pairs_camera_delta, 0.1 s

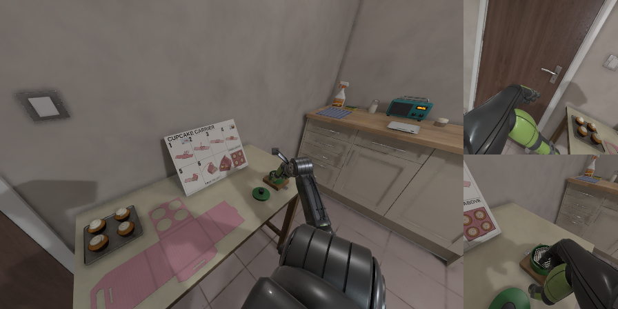R 209 112 760, -41 64 65, 51 -44 74, 27, tips 15 18 124, 15 76 125, 6 43 74, -10 40 66, -21 39 59. L -484 325 72, 11 -5 99, 97 24 -10, 96, tips 15 12 123, 21 -106 124, 4 -106 125, -13 -107 122, -28 -104 102. Base. Head -51 31. Camera 561, 0 -86 -51

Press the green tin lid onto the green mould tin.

R: position x=-1 y=+0 z=-1 rotation rx=+0.0 ry=+0.1 rz=+0.1 grip=-1 thumb thumb_x=+0 thumb_y=+0 thumb_z=+0 index index_x=+0 index_y=-1 index_z=+0 middle middle_x=+0 middle_y=+0 middle_z=+0 ring ring_x=+0 ring_y=+0 ring_z=+0 little little_x=+0 little_y=+0 little_z=+0 | L: rotation rx=+0.0 ry=+0.0 rz=-0.1 | base forward=+0 left=+0 turn_left=+0.0 | head pan=+0.1 tilt=+0.0
